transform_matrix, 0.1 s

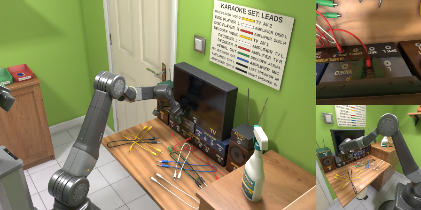R 768 8 903, 41 -11 -91, 25 97 0, 21. Base. Camera -393 -850 1822, 66 57 -49, 65 -76 -1
matrix: -0.878 0.250 0.408 0.768 0.226 0.968 -0.106 0.008 -0.421 -0.001 -0.907 0.903; gripper: 0.021
base: 0.000 0.000 0.000

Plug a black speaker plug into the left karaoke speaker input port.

matrix: -0.874 0.250 0.417 0.759 0.226 0.968 -0.107 0.011 -0.431 0.001 -0.902 0.917
